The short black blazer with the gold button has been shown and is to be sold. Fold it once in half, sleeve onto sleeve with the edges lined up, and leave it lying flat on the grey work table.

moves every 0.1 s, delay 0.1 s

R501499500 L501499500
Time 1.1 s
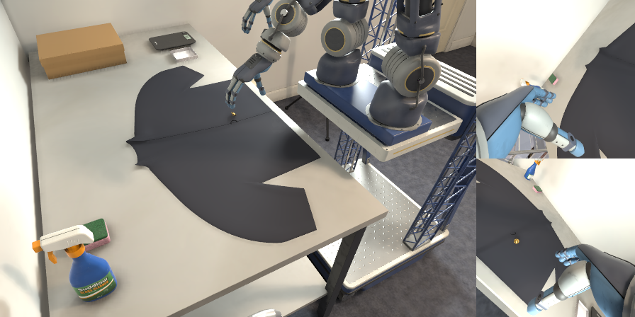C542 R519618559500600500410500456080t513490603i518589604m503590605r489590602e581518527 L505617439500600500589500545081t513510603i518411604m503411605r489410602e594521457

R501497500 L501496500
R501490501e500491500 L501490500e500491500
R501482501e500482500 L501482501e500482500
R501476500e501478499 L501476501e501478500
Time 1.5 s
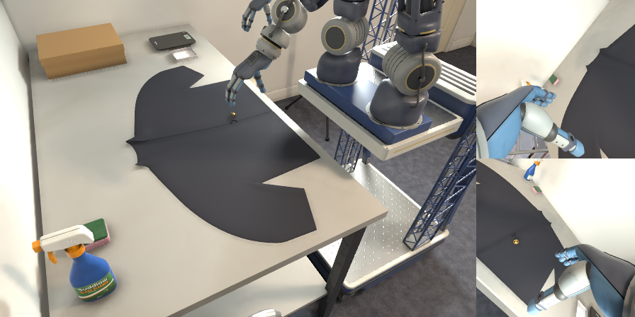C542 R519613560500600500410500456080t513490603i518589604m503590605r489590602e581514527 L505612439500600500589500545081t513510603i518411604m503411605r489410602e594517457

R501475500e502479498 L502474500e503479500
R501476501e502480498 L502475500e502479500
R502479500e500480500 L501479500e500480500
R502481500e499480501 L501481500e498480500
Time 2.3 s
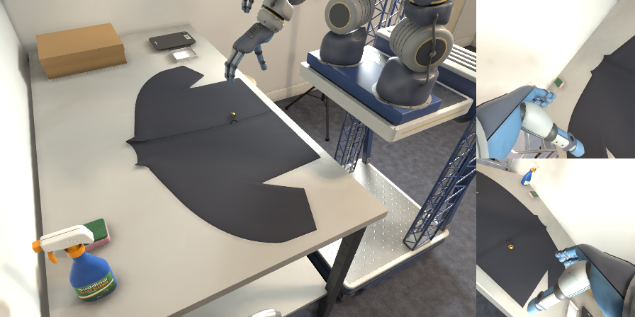C542 R519600559500600500410500456080t513490603i518589604m503590605r489590602e581500527 L505599439500600500589500545081t513510603i518411604m503411605r489410602e594502457

hold
hold
R498502494501497499500 L504506498501503499500
R494507486501494497500 L507513496502505497500
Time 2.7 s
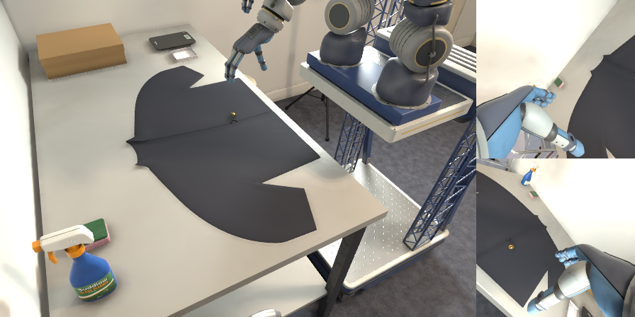C542 R519600558501600500411501454080t513490603i518589604m503590605r489590602e581500527 L506600439501600501590499543081t513510603i518411604m503411605r489410602e593503456

R490511478501492496500 L509519494502507495500
R488514472502491495500 L510523494503509495500
R485517465502489494500 L513526493504510495500
R484520460502487494500 L515527493504511494500
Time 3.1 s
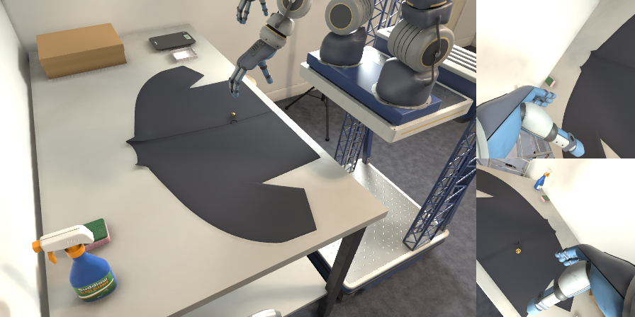C542 R513607546509600503419509442080t513490603i518589604m503590605r489590602e575501529 L510610436509599504595490531081t513510603i518411604m503411605r489410602e589504449

R484521457502486495500 L515526494504512494500
R485521456501486495500 L515525495505511495500
R487521456500486495500 L515523497505511495500
R488520455500487495500 L516521498504511495500
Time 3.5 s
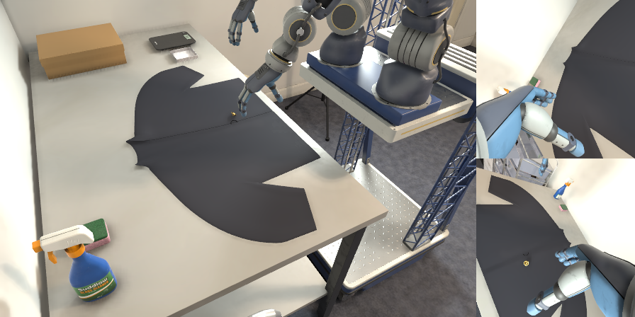C542 R506617527516598508434517426080t513490603i518589604m503590605r489590602e562503531 L517621434519598509597480513081t513510603i518411604m503411605r489410602e586509433

R490519454500487495500 L516520499505511496500
R492519454499486495500 L516519500505511496500
R494520454499486495500 L517518501505510497500
R495519454499486496500 L517517502505510497500
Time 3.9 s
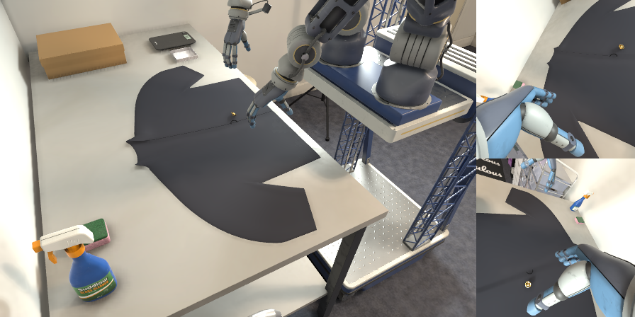C542 R502626507522597512453521414080t513490603i518589604m503590605r489590602e548509529 L524630434526596512596474495081t513510603i518411604m503411605r489410602e586515418

R497518453498486496500 L517516503505511497500
R500518453497486496500 L518515504505511498500
R503518453497486496500 L518514505505510498500
R505517453497486497500 L518513507505510499500
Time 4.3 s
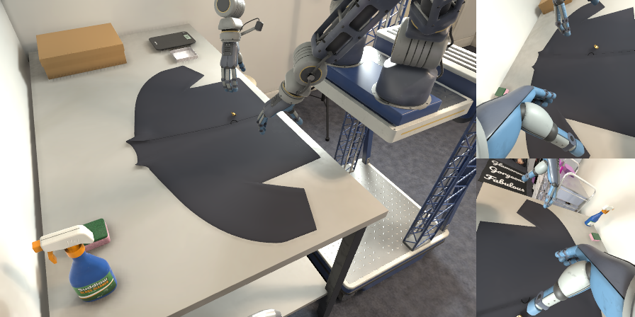C542 R501634486526596514474520406080t513490603i518589604m503590605r489590602e534517523 L531637435532594514593472478081t513510603i518411604m503411605r489410602e588523406

R507516453496486497500 L518513508506511499500
R509516453496485498500 L518512508506511500500
R512515454496485498500 L518512509505510500500
R515514454495486498500 L518512510504510501500
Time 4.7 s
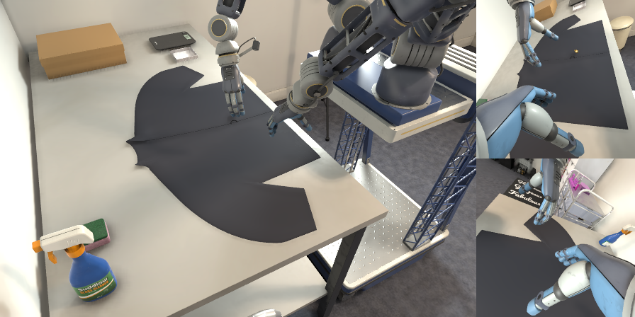C542 R504642465527595514497516401080t513490603i518589604m503590605r489590602e523526513 L539643439535592516588474460081t513510603i518411604m503411605r489410602e591531395

R517514455495486499500 L517511510505510501500
R519514456495486500500 L517511510505510501500
R521514456495486500500 L517511511504510502500
R522514457495486501500e492521470 L516511512504510503500
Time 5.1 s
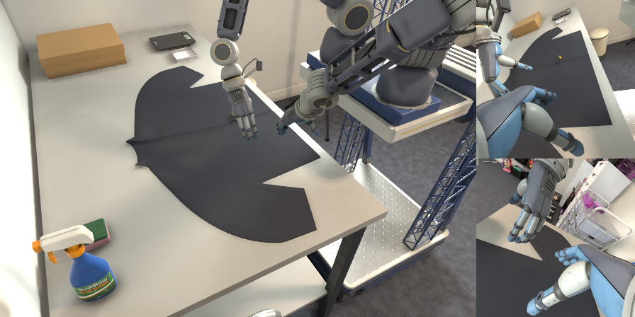C542 R512648444525596513519508402080t513490603i518589604m503590605r489590602e517536503 L546648443536592517581479445081t513510603i518411604m503411605r489410602e593539388

R523514458495486501500e495520469 L515512512504509503500
R525514458495487501500 L514513511503509504500
R526514459495487502500 L513513511503509504500
R526514459494487503500 L513513512503509505500
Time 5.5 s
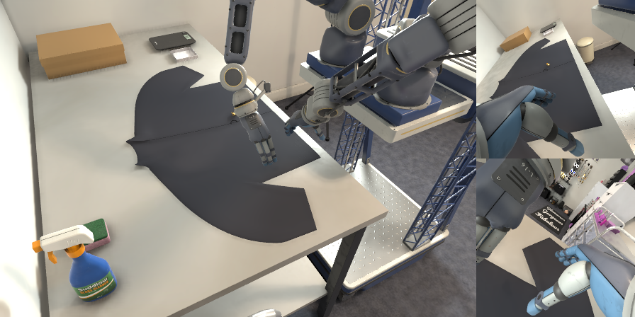C542 R522655425520597511539502408080t513490603i518589604m503590605r489590602e515545489 L552654448533593517573486433081t513510603i518411604m503411605r489410602e592547383

R526515460494487504500 L512515511502509505500
R527515461495487504500 L511516511502509505500
R527516461495487505500 L510517511501509506500
R527517461495487505500 L509518510501508506500
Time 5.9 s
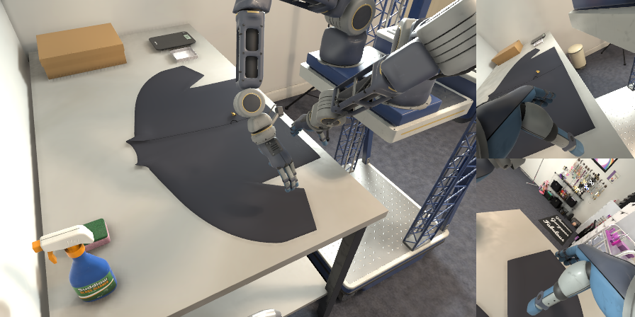C542 R533663407512599506557498418080t513490603i518589604m503590605r489590602e517555475 L557662452527595516564494423081t513510603i518411604m503411605r489410602e588554381

R525517464495489505500 L507518509501508506500
R522516468496490505500e516519469 L506517508500507506500
R519514472497491505500 L505515506500506505500
R515512477497493504500 L504513505500505504500
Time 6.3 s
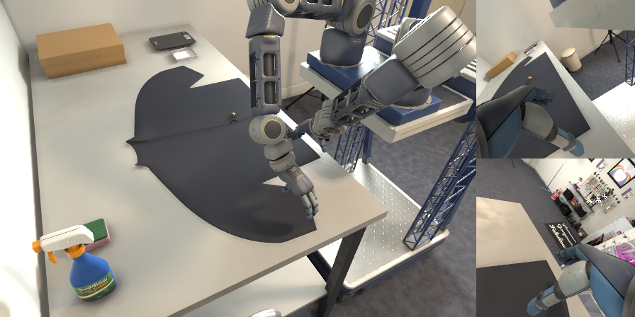C542 R542670391504600502570499428080t513490603i518589604m503590605r489590602e524563461 L560670455521597514556500417081t513510603i518411604m503411605r489410602e581560382

R512510483498495503500 L503511504500503504500
R509507487498496503500 L502508503499502503500
R505503493 L501504502
L501500501500501500500
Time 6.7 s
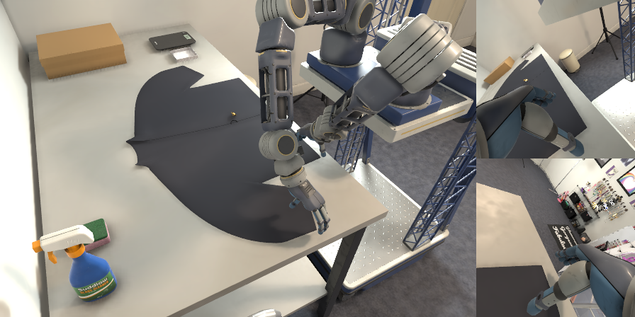C542 R545674385500600500574500433080t513490603i518589604m503590605r489590602e527568456 L560674457517598513552502415081t513510603i518411604m503411605r489410602e575562384

R500499501500500500500 L501499501
hold
R500500501 L500500501
R500504501 L500504500499499502500
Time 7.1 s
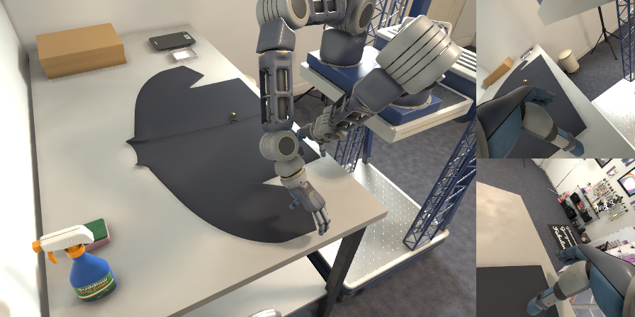C542 R545674385500600500574500433080t513490603i518589604m503590605r489590602e527568456 L560674457518597513552502415081t513510603i518411604m503411605r489410602e576562383

R499509501 L500509500499499503500
R498511501 L500511500498500504500e480503512
R498511501500499500500 L499512499497500505500e476501515
R499512501 L500512499497500504500
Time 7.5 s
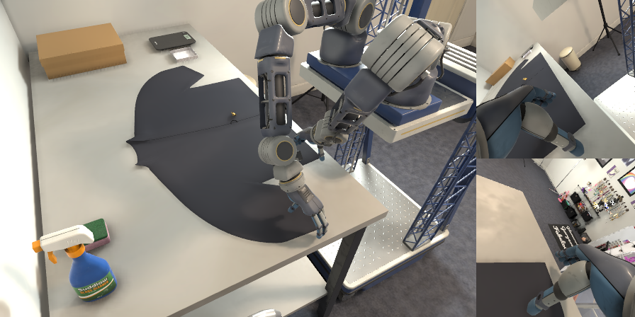C542 R544679385500600500575500433080t513490603i518589604m503590605r489590602e526572455 L560679456512599511552503415081t513510603i518411604m503411605r489410602e568563388

R500511501 L501511499498500503500
R500508500 L501508500
R501505500 L500506501
R501502501
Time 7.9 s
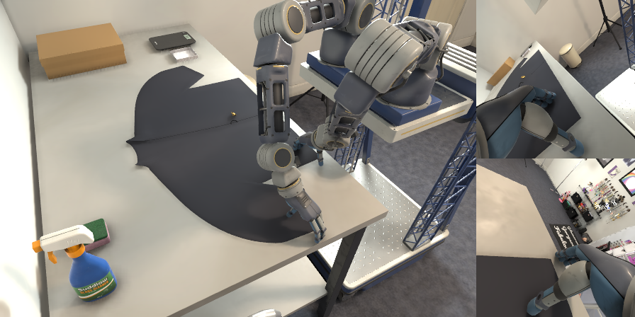C542 R544683385501600500575500434080t513489603i518589604m503590605r489590602e526576454 L559682456509599510552504415081t513510603i518411604m504411605r489410602e564566390

hold
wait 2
Lm499499501
Rt500505501i500495501m500495500r500495500 Lt500495501i500505501m499506501r500505500
R500501502 L500502501
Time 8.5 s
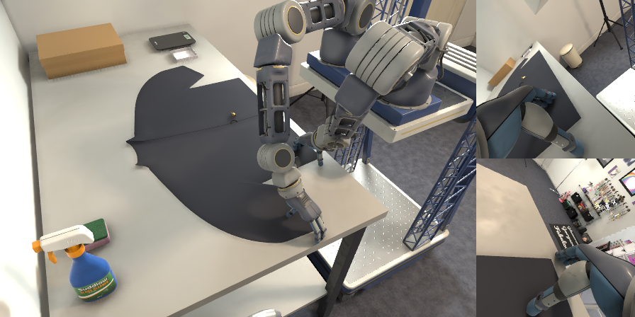C542 R544683385500600500575500434080t513489603i518589604m503590605r489590602e526576454 L559683456508599510552504415081t513510603i518411604m504411605r489410602e565566389

R499501503i500494500m500495500r500495500 L499501502t500494501i500506501r500505500
R498501503t500510501i500495500m500494500r500495500 L499501502t500493501i500505500m500506501r500505500
R498501503i500495500m500494500r500495500 L499501503t500494500i500505500m500506500r500505500
R498501504t500509501i500494500m500494500r500495500 L499501503t500494500i500504499m500506500r500505500
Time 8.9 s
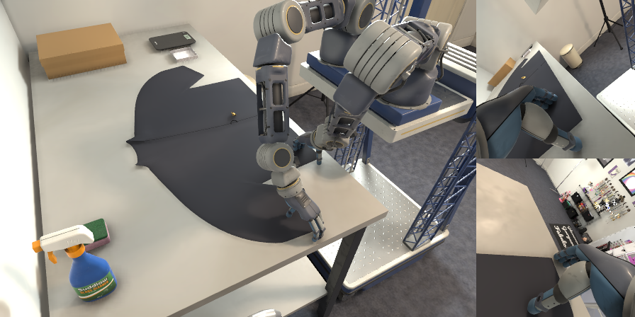C542 R543683386500600500575500434077t513493604i518581605m503584605r490582602e525576455 L559682457508599510552504415074t513504604i518420606m504415605r490417602e563566390

R499501504t500503501i500495500m500494501r500495500 L499501503t500495500i500504500m499506501r500505500
R499501503i500495500m500494501r500495500 L499501503t500493500i500505500m499506501r500505500
R499501503i500494500m500495500r500495500 L499501503t500493500i500506500m499506501r500505500
R498501504i500494500m500495500r500495500 L499501503t500494500i500505500m500506500r500505500
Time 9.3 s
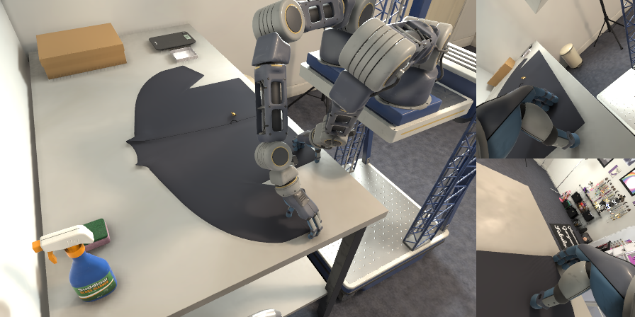C542 R543682387500600500575500434066t513497604i518574605m503578605r490576602e525575455 L558682458509599510552504415063t513498604i518425605m504420605r490424602e562566392

R498501504i500495500m500495500r500495500 L499501503t500494500i500505500r500505500
R498501503t500499500i500495500m500495500r500495500 L499501503t500494500i500505500m500506500r500505500
R498501503i500495500m500495500r500495500 L499501503t500494500i500505500m500506501r500505500
R497501504i500495500m500495500r500495500 L499501502t500494500i500505500r500505500
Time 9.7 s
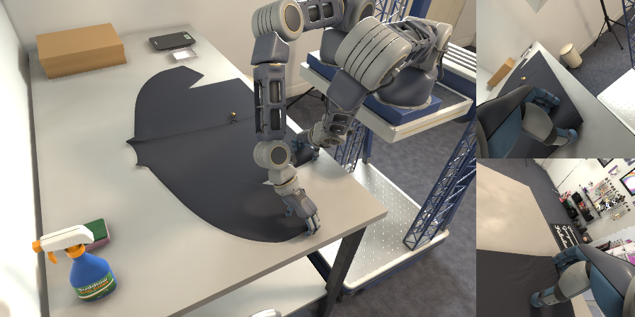C542 R542682387500600500575500434058t512499605i518568605m503572605r490570602e524575456 L557682459509599510552504415052t513493604i517432605m504425604r490430602e560566393

R497501504i500495500m500495500r500495500 L499501502t500495500i500505500m500505501r500505500
R497501504i500495500m500495500r500495500 L499501503t500495500i500505500m499505500r500505500
R497501504i500495500m500495500r500495500 L499501503i500505500m499505500r500505500
R497501504i500495500m500495500r500495500 L499502503t500496500i500505500m499505500r500505500
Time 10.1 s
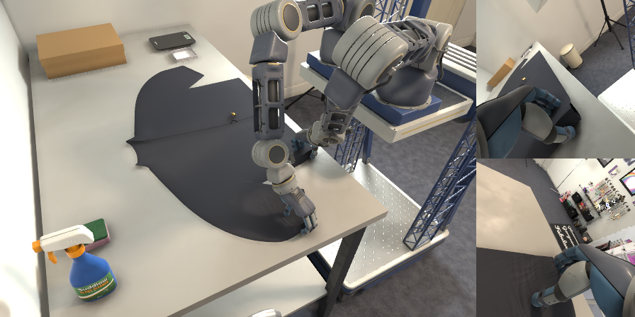C542 R541682389500600500575500434051t512499605i517562605m504565605r490564602e524575457 L557682460509599510552504415043t513489604i518436605m504430605r490435602e559566394

R498501503i500495500m500495500r500495500 L499502503t500496500i500505500m500505500r500505500
R498501503i500495500m500495500r500495500 L499501502t500495500i500505500m500504501r500505500
R497502504i500495500m500495500r500495500 L499502502i500505500m500504501r500505500
R497501504i500495500m500495500r500495500 L499502503t500499500i500505500m500504500r500505500
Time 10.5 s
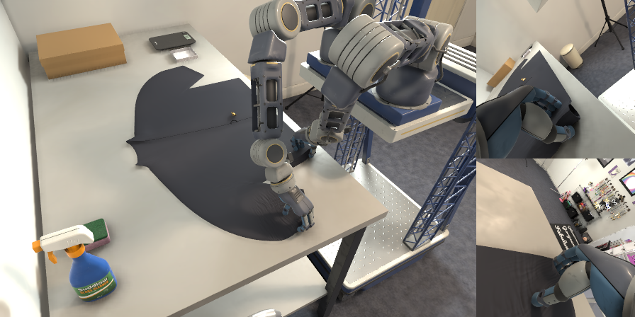C542 R540682389500600500575500434045t512499605i517556605m504559605r490558602e523575458 L556682461509599510552504415037t513487604i518440605m504435605r490440602e558566395

R498501503i500495500m500495500r500495500 L499502503i500505500m500505500r500505500
R498502503i500495500m500495500r500495500 L500502503i500505500m500505500r500505500
R497501504i500494500m500495500r500495500 L500502502t500499500i500505500m500504500r500505500
R497501504i500494500m500495500r500495500 L499502502i500505500m500505500r500505500
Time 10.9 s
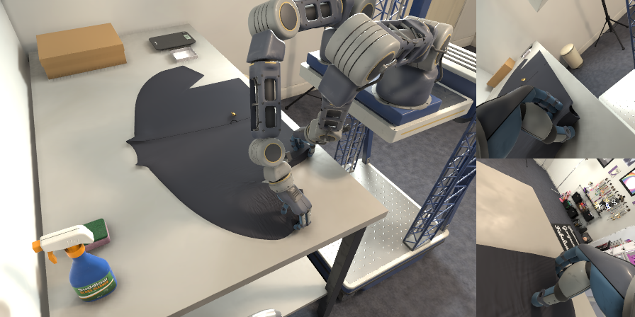C542 R539682390500600500575500434039t512499605i517550606m504553605r490551602e522575458 L555682462509599510552504415034t512489605i518446605m504440605r490445602e557566397

R497502504i500494500m500495500r500495500 L499502503i500506500r500505500
Ri500494500m500495500r500495500 L499502503i500506500m500504500r500505500
R498501504i500493499m500495500r500494500 L500502503i500506500m500504501r500505500
R497502504i500493498m500495500r500494500 L500502503i500506500m500504501r500505500
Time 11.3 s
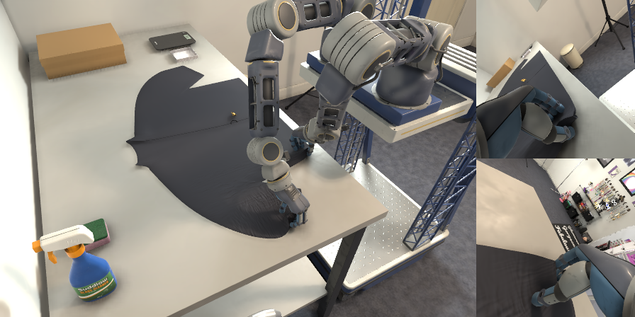C542 R538682391500600500575500434033t512500605i518544606m504547606r490545602e522575459 L555682464508599509552504415028t512489605i518452606m504445605r490451602e555566398

R497502504m500494500r500494500 L500502502i500507499m500504500r500505500
R497501504m500494499 L500502502i500507498m500505500r500505500
Ri500499500 L500502502i500506498r500505500
R499501502t501515500i499492496m500496497 Lm500504500r500499500
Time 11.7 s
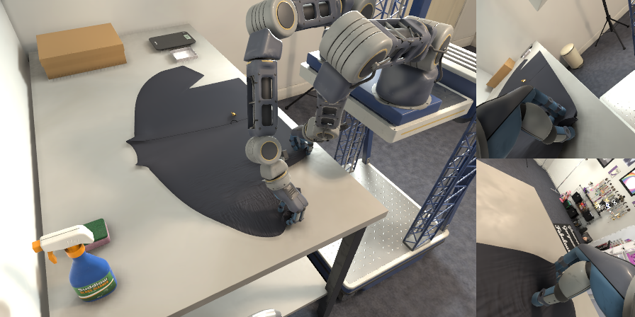C542 R537682392500600500575500434027t512500605i518538604m504540605r490539603e521575460 L554682465508599509552504415022t512490605i518460605m504450605r490456602e554566399

R500500501t502534497i497483491m501493495 L501501500m500505500r500498500
R502497498t504547490i497480486m501491493 L502499497m500503500
R505494495t505544483i498487490m501489495 L504496494500502499500t502478496i499506497m500504498r500502499
R506490491499501500500t505539482m501493498 L506493491499503500500t504462488i498515492m500509495r500504498
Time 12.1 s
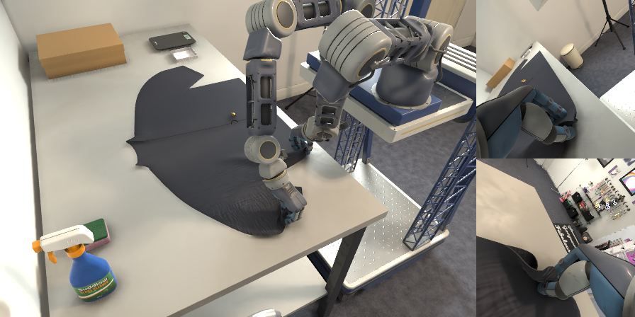C542 R537682391500600500575500434001t512517605i516529600m504533600r490539603e522574459 L554682464509599509552503414018t512488605i518462604m504453606r490455602e556565398

R507488488t505538482 L507491489499503500500t506455479i497521487m500512494r501506497
R510488484500501500500t505539481 L509491485500503499500t505463480i496520486m501510495
R512489479500501500500 L511491481500503499500t506464480i496522485m501508497
R514489474500501500500 L513491477499503500500t506463479m501508497r500501500
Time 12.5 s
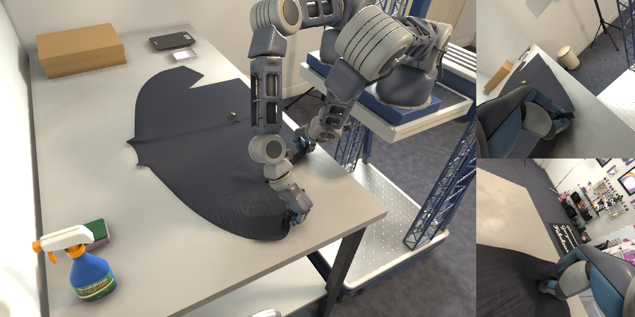C542 R540677385500600500574500433000t512518604i516530600m504531601r490539603e526572455 L557678458510599508547502412000t513473603i518463604m505461601r491460600e566561390

R516491471500501500500 L515492475500503500500m499508497
R518492468e525506479 L516494472500503499500t506463478m500510496
R519493467500501500500e526509479 L516496470499503500500t506463478r500501500e586527463
R517495470e523511482 L514497472499503500500t506462478m501510495e573523477
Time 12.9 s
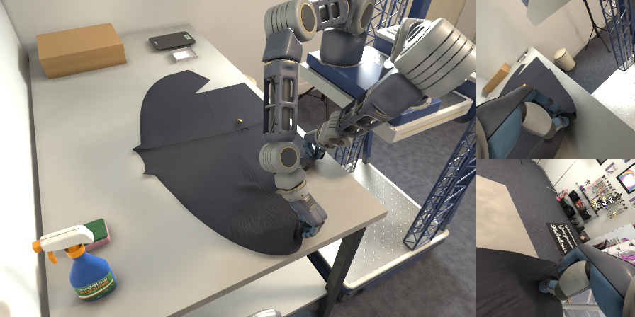C542 R547673371500600500573500432000t512518604i516530600m504531601r490539603e536574446 L563675446511599507543502410000t513472603i518462604m504463603r490461600e597567374

R514497476e519512486 L512497478e553518489
R510498482499501500500e514510490 L510498484500502500500t506462477m501510494e534509495
R508498487 L507499488m501511494
R504498493 L504499494r500501500
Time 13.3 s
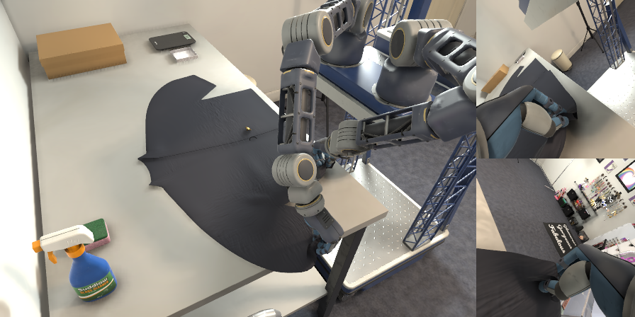C542 R552673361500600500572500431000t512518604i516530600m504531601r490539603e543579441 L568674436511599506540501408000t513471603i518461604m503463604r490462600e615572370

hold
hold
R501499501 Lm501511493r500501500
hold
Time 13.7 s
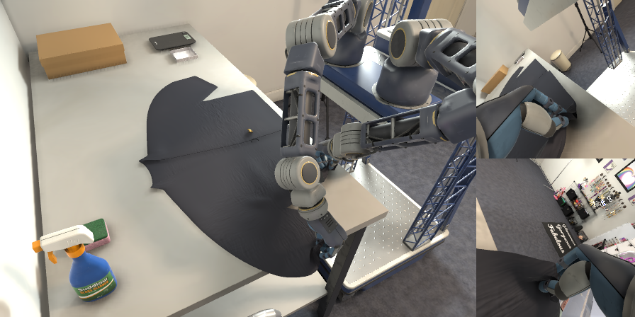C542 R552672360500600500572500431000t512518604i516530600m504531601r490539603e543579441 L569674435511599506540501408000t513471603i518461604m504463604r490462600e616572370

L501500500
Lr500501500
L500499501
R501498501
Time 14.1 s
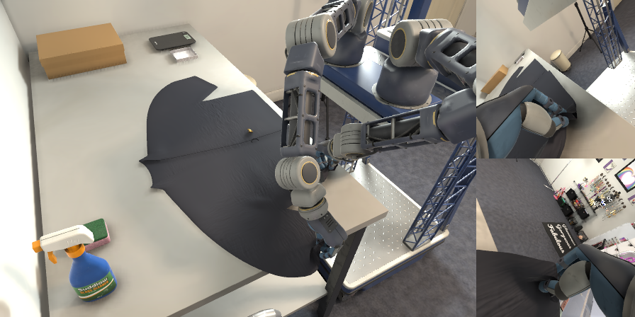C542 R552672360500600500572500431000t512518604i516530600m504531601r490539603e543579441 L569674435511599506540501408000t513471603i518461604m504463604r490463600e616572370

Lr500501500
hold
R500499501
Lr500501500
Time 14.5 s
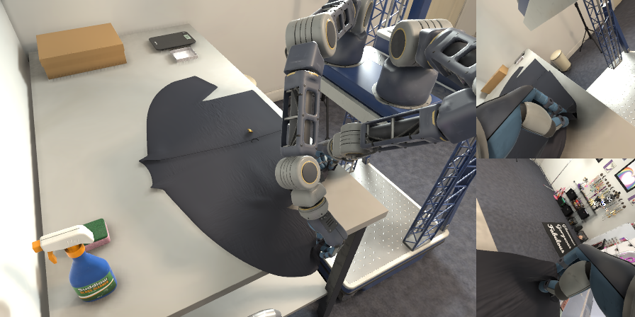C542 R553672360500600500572500431000t512518604i516530600m504531601r490539603e543579441 L569674435511599506540501408000t513471603i518461604m504463604r490464600e616572370

hold
hold
Lr500501499
hold
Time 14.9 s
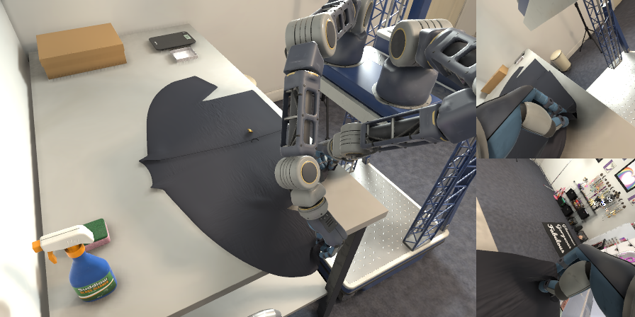C542 R552672360500600500572500431000t512518604i516530600m504531601r490539603e543579441 L569674435511599506540501408000t513471603i518461604m504463604r490465600e616572370

Ri498486490
hold
Lr500500501
Rt505539481
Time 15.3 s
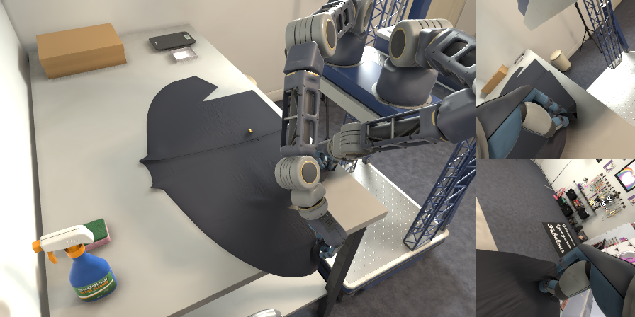C542 R552672360500600500572500431000t512518604i516530600m504531601r490539603e543579441 L569674435511599506540501408000t513471603i518461604m504463604r490466599e616572370

Lr501501500
hold
hold
hold
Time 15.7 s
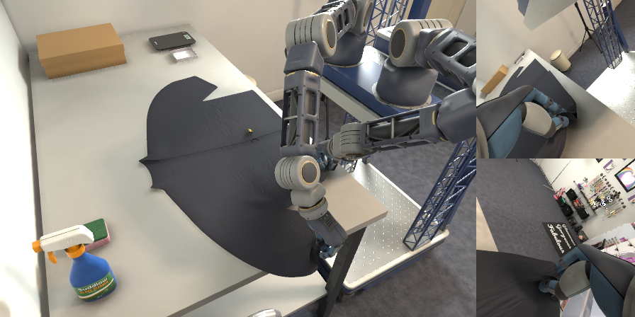C542 R552672360500600500572500431000t512518604i516530600m504531601r490539603e543579441 L569674435511599506540501408000t513471603i518461604m504463604r491467599e616572370

Lr500499500
hold
hold
hold
